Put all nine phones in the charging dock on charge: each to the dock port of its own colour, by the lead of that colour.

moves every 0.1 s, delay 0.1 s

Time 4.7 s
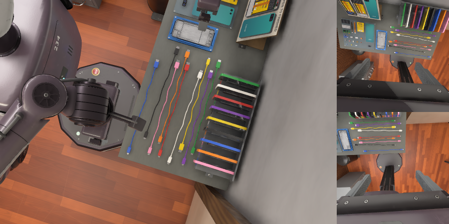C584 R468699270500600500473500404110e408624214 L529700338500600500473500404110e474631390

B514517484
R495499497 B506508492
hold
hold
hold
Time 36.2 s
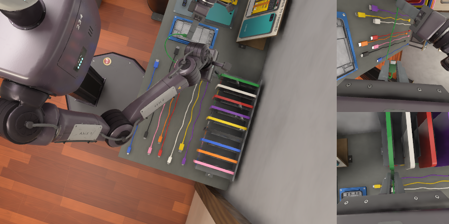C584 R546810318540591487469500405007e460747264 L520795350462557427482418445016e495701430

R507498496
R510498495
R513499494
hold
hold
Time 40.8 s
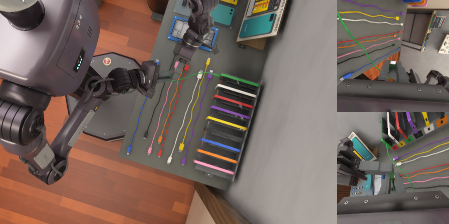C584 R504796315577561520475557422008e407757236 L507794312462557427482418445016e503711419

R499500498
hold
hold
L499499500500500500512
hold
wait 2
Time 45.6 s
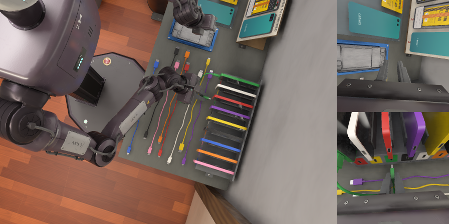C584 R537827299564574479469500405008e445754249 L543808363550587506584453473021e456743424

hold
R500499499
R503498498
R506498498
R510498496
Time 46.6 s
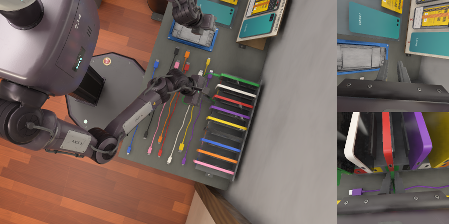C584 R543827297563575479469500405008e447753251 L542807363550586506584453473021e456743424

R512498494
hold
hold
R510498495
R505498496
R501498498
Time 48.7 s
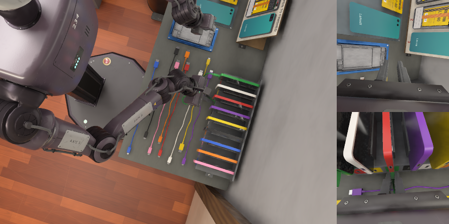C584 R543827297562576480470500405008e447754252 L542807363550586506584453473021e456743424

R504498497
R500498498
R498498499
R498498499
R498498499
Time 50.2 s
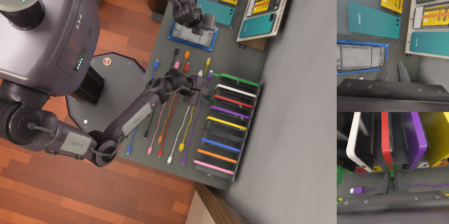C584 R542825297564575480469501405017e447753249 L543807363550586506584453473021e456743424

R472469507
R469465505502501500500
R470468501506501500510
R476480490515500500500
R484491478523500500500e436511476
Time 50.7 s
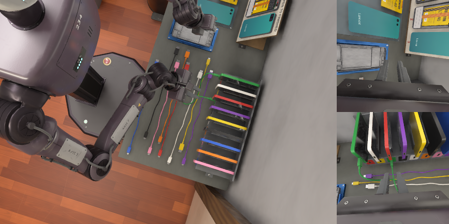C584 R527809300564576486469508405017e443752238 L543807363550586506584453473021e456743424

R489497470526501500500e432508481
R491499469527501499500e441502487
R491500468528500500500e454496488
R491499468529501501500e467491485
R491499469528504503500
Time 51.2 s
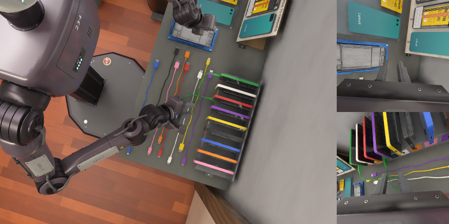C584 R522808283564573524468554422027e410754229 L543807363550586506584453473021e456743424

R491500470526508507500
R492500472524512511500
R493500474522515514500
R492500475520515515500 L498500495500500499500
R493500475520516516500 L498500487500500498500e505502496
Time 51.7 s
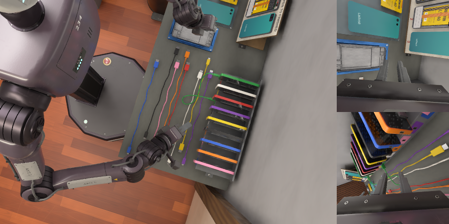C584 R517808268560567544444574463027e402750224 L543807362550586506584453473021e456743424

R493500475521516516500 L498500475500500497500
R493500475520516515500 L496502464501500498500
R493502475520516516500 L495505459501500502500
R494503476520515517500 L495508459501500507500
R495512481517512518500 L495516468503500512500
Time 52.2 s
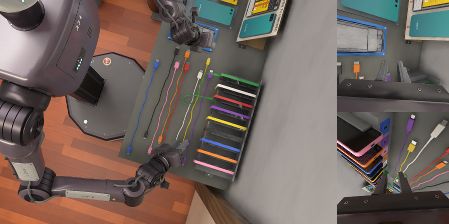C584 R514809254554565553419558511027e402749223 L541809345550586507584454473021e464747418

R496523487513509520500 L496525480504500516500
R498525495509505518500 L497525491504500515500
R499521499505501513500 L498519498503500511500
R499512502502500507500 L499511501501500506500
R499503502500500503500
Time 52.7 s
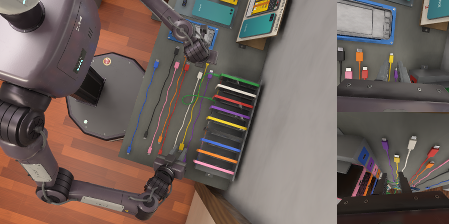C584 R513820248540569561409527530027e415750223 L540821337528595513593477471021e462759395

hold
hold
hold
hold
R500500501 L500500501
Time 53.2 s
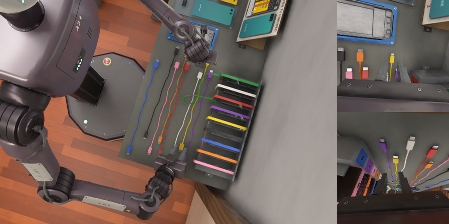C584 R512820249539569560408526530027e416750223 L540821337527595513593477471021e462760394

R501500502 L500500502
hold
hold
hold
R499503501501500503497
R499507501502500507500
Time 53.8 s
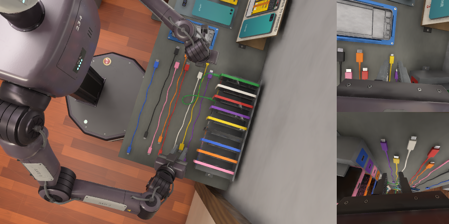C584 R513820249539569560408526530027e417750223 L540821337527595513593477471021e462760394

R499513502503499511500
R500517502504499513500
R499517501503500511500
R498515501501500507500
R498511501
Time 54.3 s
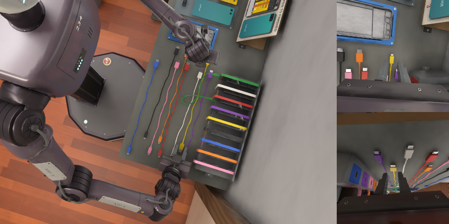C584 R513828249526572565405506531024e431748224 L540821337527595513593477471021e462760394

R499506501500500500476
R499502501
hold
hold
R499500501
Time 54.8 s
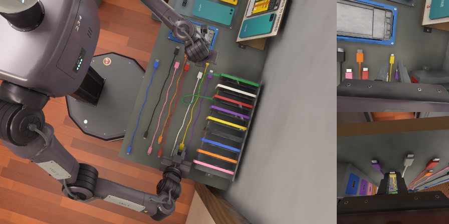C584 R513831249524572566405504530016e435748225 L540821337527595513593477471021e462759394

R497496501
R495492502499500499500
R493489503498498495500
R492488504496497490500
R495489504493495482500
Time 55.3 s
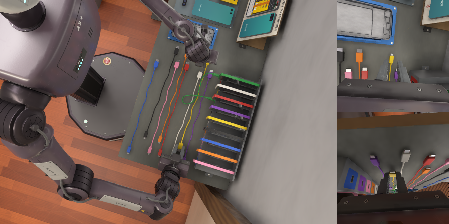C584 R511829250525572565405507529016e429749224 L540821337527595513593477471021e462760394

R499491503490493477500
R501492503489492475500e467501497
R503492503489492474500e470499498
R503491503490492473500e473499501
R503490503492493473500e476500502
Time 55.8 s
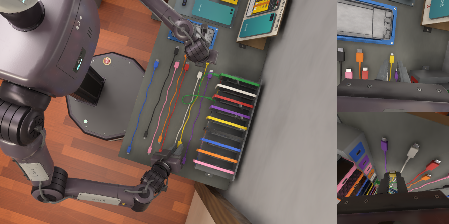C584 R511824251547568556414550511016e410750223 L540821337527595513593477471021e462760394

R502489504496493473500
R502488505499492472500
R502487505502492472500
R501487507505491472500
R501487507505491473500
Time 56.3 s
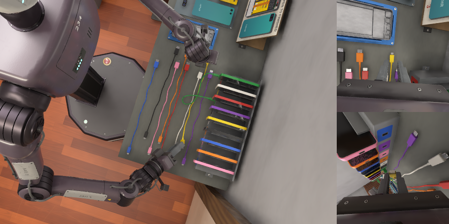C584 R513818253568541560450587497016e401750225 L540821337527595513593477471021e462760394

R500487506505492475500
R499489504504494480500
R499492502502496487500
R499496502501498494500
hold
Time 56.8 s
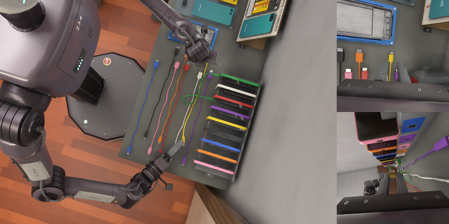C584 R513812255570508571490600499016e411751224 L540821337527595513593477471021e462760394

hold
hold
R499499501
hold
hold
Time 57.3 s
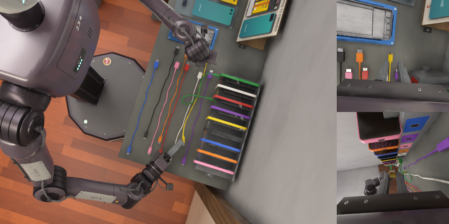C584 R513812256570506572491600500016e411751224 L540821337527595513593477471021e462760394

hold
hold
hold
hold
hold
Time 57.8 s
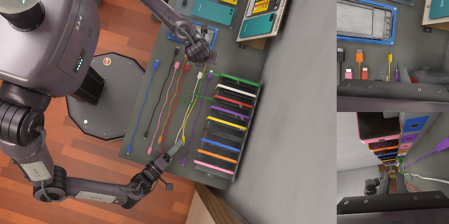C584 R513812256570506571491600500016e411751224 L540821337527595513593477471021e462760394

hold
hold
hold
hold
hold
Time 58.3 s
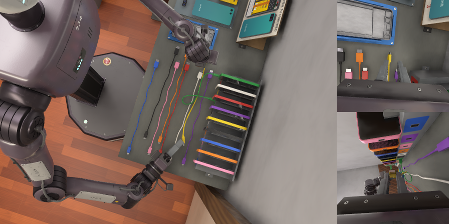C584 R513812256570506571491600500016e411751224 L540821337527595513593477471021e462760394

hold
hold
hold
hold
hold
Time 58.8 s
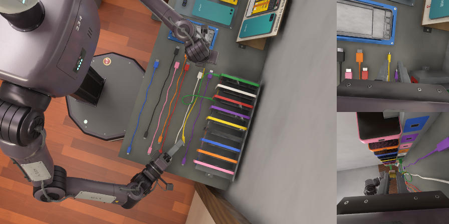C584 R513812256570506571491600500016e411751224 L540821337527595513593477471021e462760394

hold
hold
hold
L500503502501499503500
L500507504502498507500
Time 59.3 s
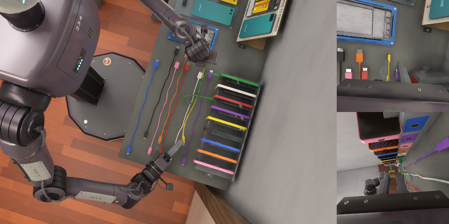C584 R513812256570506571491600500016e411751224 L540821337527595513593477471021e462760394

L500512505503498511500
L500517505504497513500
L499518503503497511500
L499516502502499507500
L498512503
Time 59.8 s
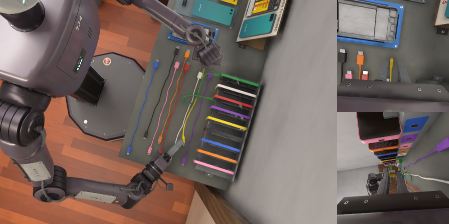C584 R513812255570506571491600500016e411751224 L540829339508598519597497475021e464762381

L499506502
L499502501
hold
hold
L500500501500499500479
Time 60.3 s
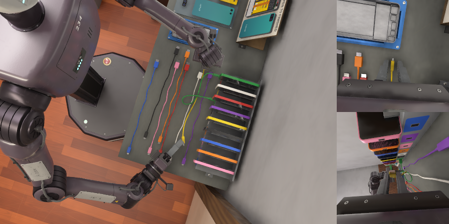C584 R513812256570506571491600500016e411751224 L540833339505598520597500474021e466761380

hold
R499499501 L499499501
hold
hold
hold
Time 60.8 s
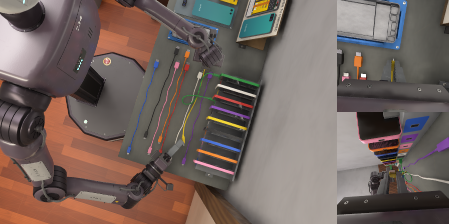C584 R513812256570506572491600500016e411751224 L540833339505598520597500475007e466761380

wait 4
L499499501
hold
hold
R498499500 L496495500
R496499500 L492490500
R488499501 L480486502
R478498504 L467483505
R464498511 L457484510
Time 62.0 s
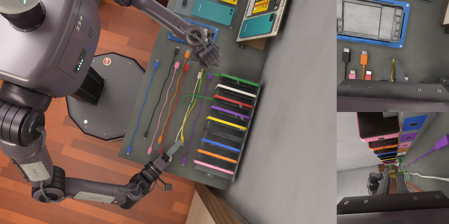C584 R511812255570507572491600500016e409751223 L536829339505598520597500475007e461762382

R454499517 L452486513500501500500
R452497519500500500500 L455485507500505500500
R458492519500500503500 L463481496500509501500e478497508
R472481515500499508500e462483500 L474474481501515501500e489500497
R487470511501498512500e471481495 L483469469501520500500
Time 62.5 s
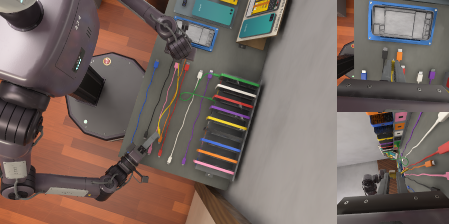C584 R488811264570508571489599499016e387747226 L512819342507598519595499468007e443761392

R501468509502493512500 L490468462500523500500
R512471507504487510500 L494471461499524499500
R518479504503482510500 L501478462498525496500
R519489501499480511500 L508485464497526493500
R518494500493481514500 L513489465496527492500
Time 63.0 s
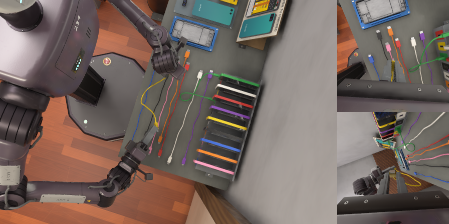C584 R490796268553519583468595499016e389742219 L507804322518597514572497431007e447763386

R514496500489484516500 L515492466495527491500
R508497500490488513500 L514493466496527493500
R504497500493492508500 L513495467498527495500
R501498500496496504500 L512498466501527499500
L511502467505527503500
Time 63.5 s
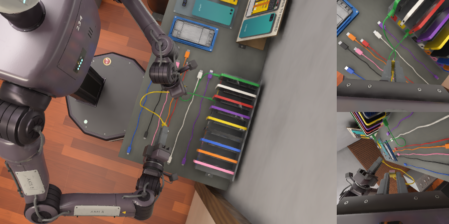C584 R497794267522540589450583475016e412739211 L515800302533594494526485405007e462762384

L511504467508527504500
L511505469508526504500
L512509475507522504500
L512513480505517504500
L512516487503510502500e527489485
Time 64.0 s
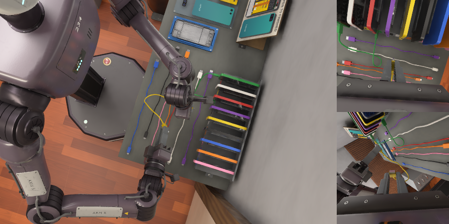C584 R497794266521541589449582474016e413739210 L522803284523597493478498402007e468760362

L512518493501504501500e527489495
L511513498
L507506500
L503501501
hold
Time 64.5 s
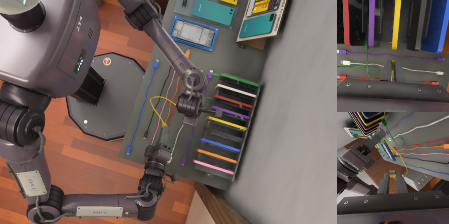C584 R497794267521541589449582474016e412739211 L528811280520598494469500405007e478756359

hold
hold
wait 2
R499499503
R498499504
hold
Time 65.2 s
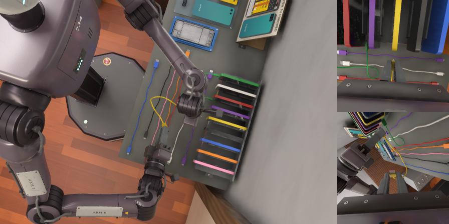C584 R497794267521541589449582474016e412739211 L528811280520598494469500405007e479756359

hold
hold
L502499501
L505499500
L508498498
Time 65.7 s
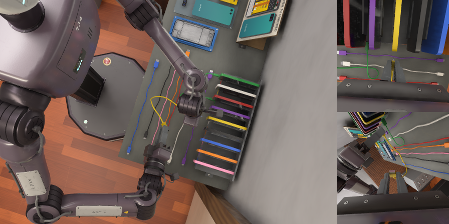C584 R497794267521541589449582474016e412739211 L529811279520598494469500405007e479756358

L511498498
L514498497
L514499497
L513499497499499499500
L513497497
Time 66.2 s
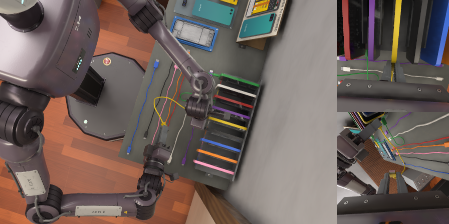C584 R496794267521541589449582474016e412739211 L535811278519598494469500405007e483753355

L511497498
hold
L511497498
R502500500
L507497500
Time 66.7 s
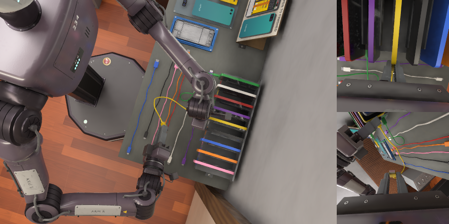C584 R496794268521541589449582474016e413740211 L535811278517598495469500405007e484752354

L503497501
L500497501
L499497502
L499497502
hold
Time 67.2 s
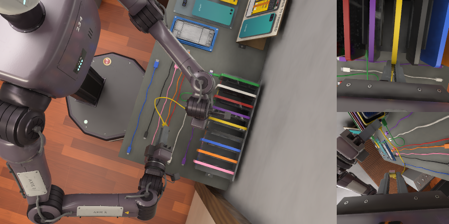C584 R497794267521541589449582474016e413739211 L535811278519598494469500405007e483753356

L499498501
hold
hold
hold
L498498502
hold
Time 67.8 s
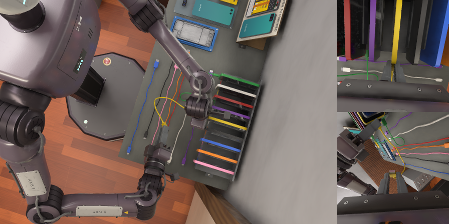C584 R497794267521541589449582474016e412739211 L535810278520598494470500405007e483753356

hold
hold
L499499501500500500510
hold
hold
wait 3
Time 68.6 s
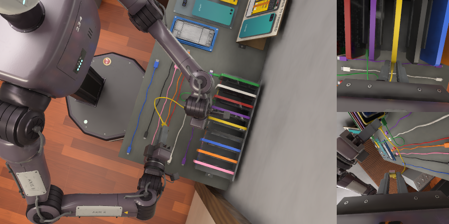C584 R497794267521541589449582474016e412739211 L534810278520598494470500405017e482754356

L499496502
L498491502
R500499505 L495484504499501499500
R502499513 L492476508497502498500
R506499525 L491474518492504495506
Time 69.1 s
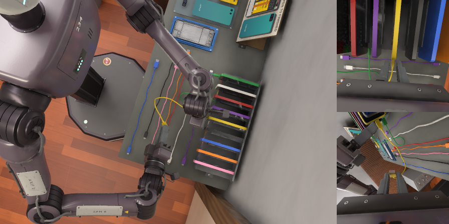C584 R497794268521541589449582474016e412740211 L533805279521598492469499405017e480755356

R510499537 L491477529486508492500
R514499547 L490482537481510489500
R515499551 L489485541478512488500e483498594
R515499550 L487485542478513488500e472487595
R514499548 L486484540477513487500e467473589
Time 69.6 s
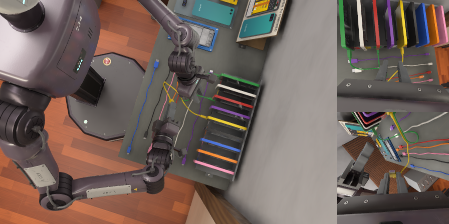C584 R505794291520541589449582474016e418747219 L528794296533585458451477416023e469759387

R511499538 L485484536479514490500e471466574
R507499526 L482488531482516495500e480466555
R503500514 L478494523486518503500e495472536
R501500504 L473500516491520511500e512480520
L473505509495519514500
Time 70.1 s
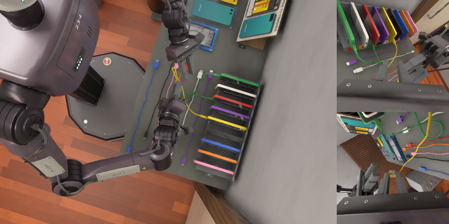C584 R509794307521541589449582474016e424752227 L518788313519563425428457446023e457743423

L478509501497515512500
L484512493499510509500
L490513486500505504500
L495511485500502501500
L497507490
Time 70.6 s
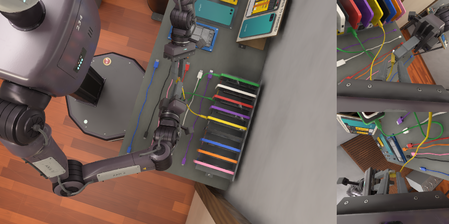C584 R510794307521541589449582474016e424752227 L509794311493561421427443463023e464743422

L499504495500500500477
hold
hold
hold
hold
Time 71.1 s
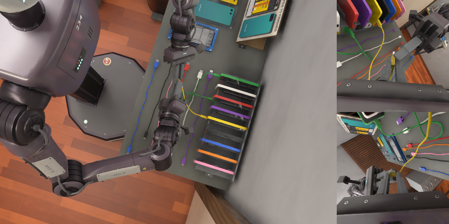C584 R510794307521541589449582474016e424752227 L509796309492561421427443463009e465745419

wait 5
R499500499 L499500499
R499500498
hold
hold
hold
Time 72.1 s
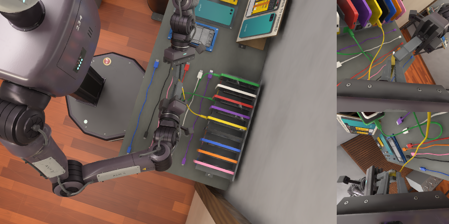C584 R510794307521541589449582474016e424752227 L509796308492561421427443463008e465746419

R498499500500500500512
hold
hold
R499499499
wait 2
R498498498
R497496494
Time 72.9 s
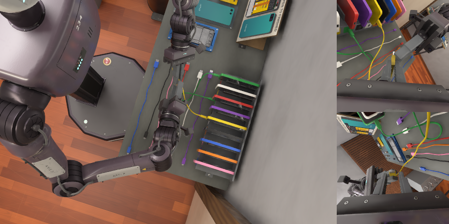C584 R510794306521541589449582474028e424752227 L509796309493561421427443463008e465745419

R496494486500502500493 L500500500502499499500
R495493476498504501500 L504502500505496499500
R494495471496509501500 L510504500509491498500
R496500469494516501500 L516506501515486496500
R497505470492521502500 L520507502519482495500
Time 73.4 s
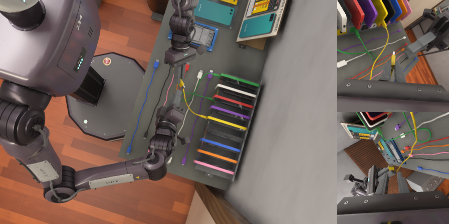C584 R508791297527544585446581475021e417750222 L512797309499567426429447453008e465746418

R499507471490524503500 L522508502519480493500
R500509472490525503500 L524507503517480490500
R499509474491524502500 L524506503513482488500
R499508475491523502500 L522505502510483486500e506500497
R499507477491521503500 L519504502508484486500e522490503
